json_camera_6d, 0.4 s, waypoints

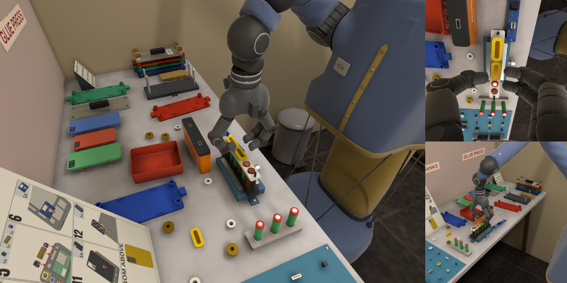R 71 14 610, 3 75 66, 93 -26 26, 26, tips 0 -25 159, 15 23 160, -15 23 160. Camera 530, -2 -75 -66
{"arm": {"position": [0.071, 0.014, 0.610], "rotation": [-0.362, -0.606, 0.708, 0.932, -0.256, 0.257], "gripper": 0.026, "thumb": [0.000, -0.025, 0.159], "index": [0.015, 0.023, 0.160], "middle": [-0.015, 0.023, 0.160]}}

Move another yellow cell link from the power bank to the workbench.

{"arm": {"position": [0.072, 0.031, 0.624], "rotation": [-0.362, -0.607, 0.707, 0.932, -0.257, 0.256], "gripper": 0.026, "thumb": [0.000, -0.025, 0.159], "index": [0.015, 0.023, 0.160], "middle": [-0.015, 0.023, 0.160]}}
